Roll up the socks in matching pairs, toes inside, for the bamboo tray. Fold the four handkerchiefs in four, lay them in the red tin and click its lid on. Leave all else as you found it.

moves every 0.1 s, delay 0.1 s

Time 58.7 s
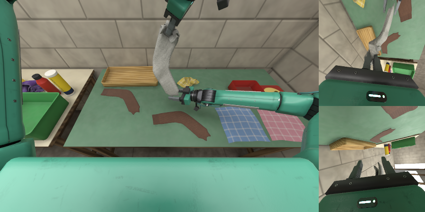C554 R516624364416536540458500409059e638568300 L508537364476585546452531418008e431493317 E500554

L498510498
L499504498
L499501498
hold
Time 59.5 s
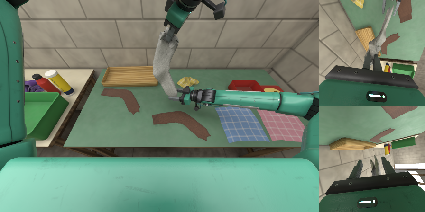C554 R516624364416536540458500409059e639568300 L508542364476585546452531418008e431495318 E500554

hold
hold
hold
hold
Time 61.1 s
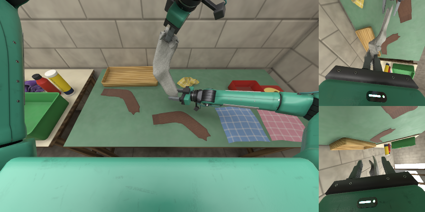C554 R516624364416536540458500409059e639568300 L508541364476585546452531418008e431495318 E500554

hold
R499499499500500500496 L501502498
R499499499500500500491 L503505497
L504507496
L503506496
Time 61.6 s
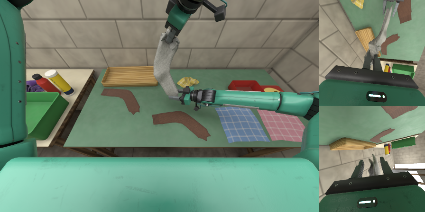C554 R517624364416536540458500409050e639568300 L509543363476585546452531418008e431495319 E500554

L501504497
hold
L499499499
R498499499500500500490
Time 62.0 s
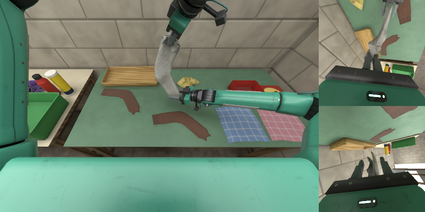C554 R516624364416536540458500409050e638568300 L510545363476585546452531418008e432496319 E500554

hold
hold
hold
R499499498501500500490
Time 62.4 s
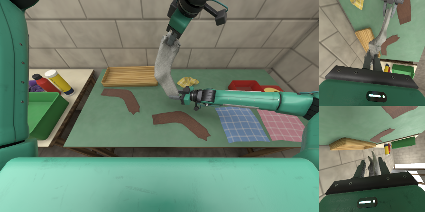C554 R516624364416536540458500409040e638568300 L510545363476585546452531418008e432496319 E500554

hold
hold
R499500499
R499500499500500500490
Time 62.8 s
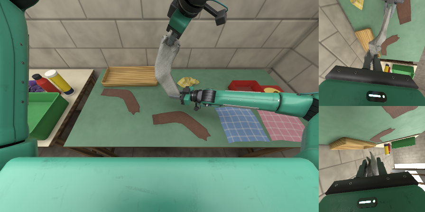C554 R516624364415535540458501409030e639569300 L510545363476585546452531418008e432496319 E500554

hold
hold
hold
R499499499500500499490
hold
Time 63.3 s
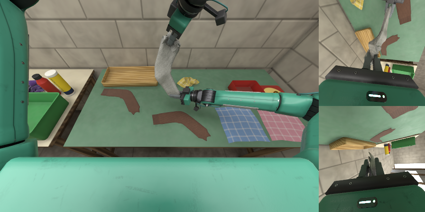C554 R516624364415535540458501409020e639569300 L510545363476585546452531418008e432496319 E500554

hold
hold
R499499499500500500491
hold
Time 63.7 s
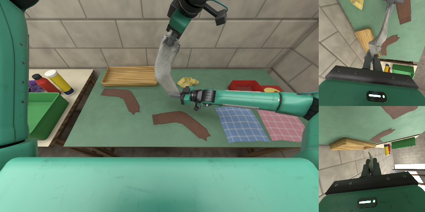C554 R516624364416536540458501409009e638569300 L510545363476585546452531418008e432496319 E500554

hold
hold
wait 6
R499499498490504505500 L499501498
R499499498480508510500 L499503497
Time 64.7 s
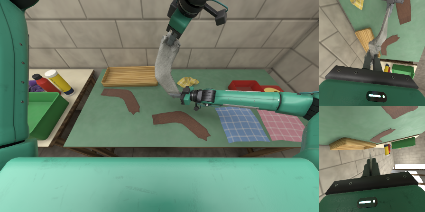C554 R516624364416536540457499410004e638569300 L510545363476585546452531418008e432496319 E500554

R499499499476510512500 L499503496
R499499499477510511500 L499503496
R499499499476510511500 L500503496
R499499499476510512500 L500503496
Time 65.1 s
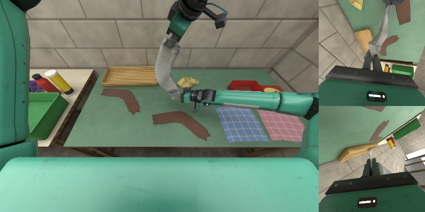C554 R516624364416536540448462423004e638568300 L510546362476585546452531418008e432496320 E500554

R498499499476510512500 L499503496
R498500498476510511500 L499503497
R498499498476510511500 L499503497
R499499498477510511500 L499503496
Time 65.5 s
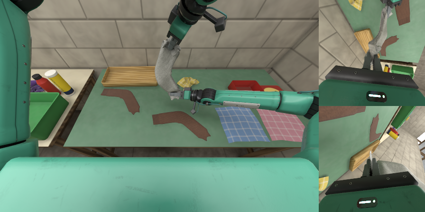C554 R516624364415536539447431451004e638567301 L510548361476585546452531418008e432497320 E500554

R499499499476511512500 L500504496
R498499499476511512500 L500503496
R498499498477510511500 L499503496
R498499498477510511500 L499503496
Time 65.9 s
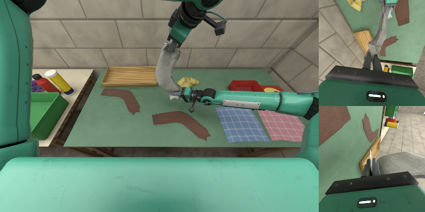C554 R516624364416536540456411487004e638568300 L511550360476585546452531418008e433497320 E500554

R498499498476510512500 L499504497
R498499498476510512500e496487507 L499504497
R498498498477510511500e495485510 L499503496
R497499498476510511500e498500501 L499503496
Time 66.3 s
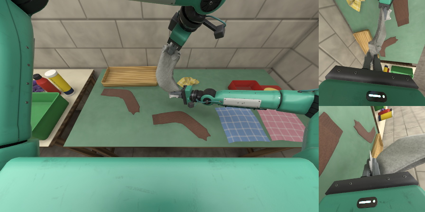C554 R517624364415536540472407525004e638566301 L511552359476585546452531418008e433498321 E500554

R497499498476511511500e503519494 L500503496
R499500498476510512500e504527488 L500503496
R499499498477510512500e501514495 L500503496
R498498498476510512500 L499503497
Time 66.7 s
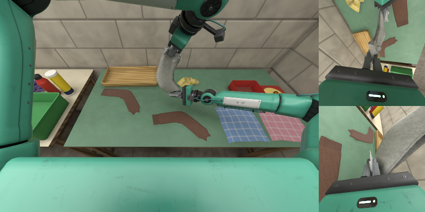C554 R517624364415536540493419558004e639570299 L511553358476585546452531418008e433498321 E500554

R497498498476510512500 L498503497
R498499498476511512500 L498504496
R498499498476511511500 L499503496
R498498498476510511500 L500503497
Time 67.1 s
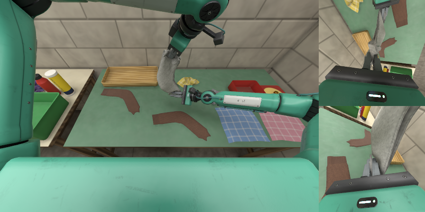C554 R517624364415536540516445582004e639570299 L511555357476585546452530418008e433499321 E500554

R498498498476510511500 L500503497
R499499498476510512500 L500503496
R499499499476510512500 L499503496
R499500499478509511500 L499503496
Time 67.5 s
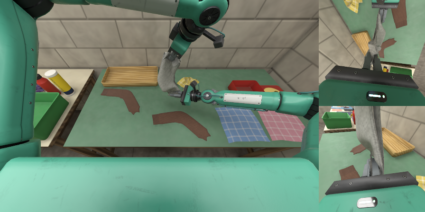C554 R516624364415536540533476591004e638568300 L512557356476585546452530418008e434500322 E500554

R499498499486506506500
R499499499
hold
R499499499500500500500
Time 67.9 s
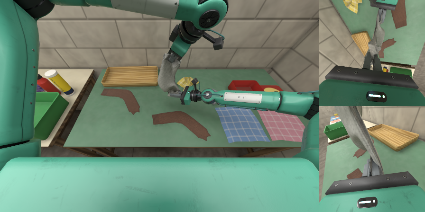C554 R516624364416536539542499591004e638568300 L512558356476585546452531418008e434500322 E500554

hold
hold
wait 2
R498499499499501501500
R498499499491504505500 L499501499e501499500
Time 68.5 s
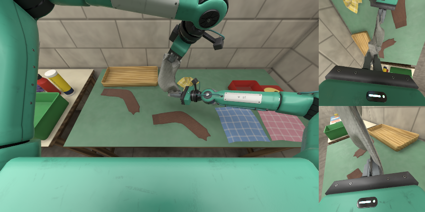C554 R517624364415536539542499591004e638568300 L512558356476585546452530418008e434500322 E500554

R499499498481508509500 L500503498
R499499498476510511500 L501504497
R499499499476510511500 L501505498
R499499499476510512500 L500505498
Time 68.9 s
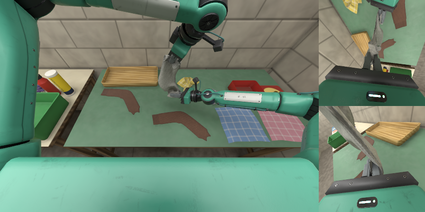C554 R516624364415536539549524584004e638568300 L512559355476585546452531418008e434500322 E500554

R499499499477510512500 L500505498
R499499499476511512500 L501504497
R499499499476511511500 L501504498
R499499499476510511500 L500504498
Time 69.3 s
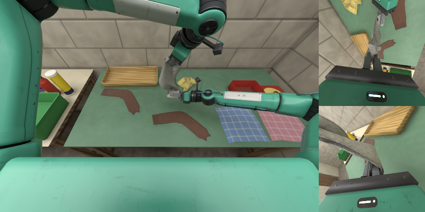C554 R516624364415535540553559561004e639569300 L513562355476585546452531418008e435501323 E500554

R499499499476510511500 L500505498
R499499499476510511500 L500505498
R499499499477510512500 L500504497
R499499499477510512500 L500503497
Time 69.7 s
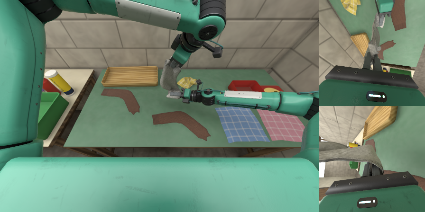C554 R516624364416536540548583527004e638568300 L514564355476585546452530418008e436502323 E500554

R499499499476510511500 L501504498
R499499499476510511500 L501504498
R499499499476510511500 L500504498
R499499499476510512500 L500504498
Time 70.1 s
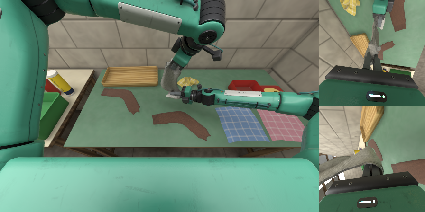C554 R516624364416536540535593489004e638568300 L514566355476585546452530418008e437503324 E500554

R499499499477510512500 L501504498
R499499499477510511500 L501504498
R499499499476510511500 L501504497
R499499499476510511500 L500505497
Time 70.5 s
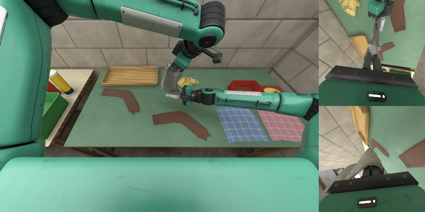C554 R516624364415536540515587453004e638569300 L515568354476585546452531418008e438504325 E500554

R499499499476510511500 L500505498
R499499499476510512500 L500504498
R499499499477510512500 L501504498
R499499499476510512500 L501504497
